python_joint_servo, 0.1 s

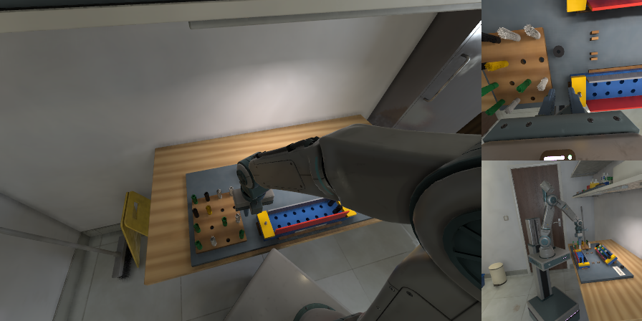R joints -52 11 17 129 -6 40 20, 196 333 112, 0 -1 -100, 80 -60 1, 25. Torso joints 484. Base. Head 40 50. Camera -18 200 671, 49 41 -77, 64 -77 0
arm.servo_j([-0.911, 0.198, 0.299, 2.260, -0.096, 0.702, 0.352])
arm.gripper.move(0.025)
torso.move(0.484)
base.move(0.000, 0.000, 0.000)
head.move(0.699, 0.877)

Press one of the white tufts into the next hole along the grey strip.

arm.servo_j([-0.981, 0.237, 0.322, 2.216, -0.113, 0.709, 0.454])
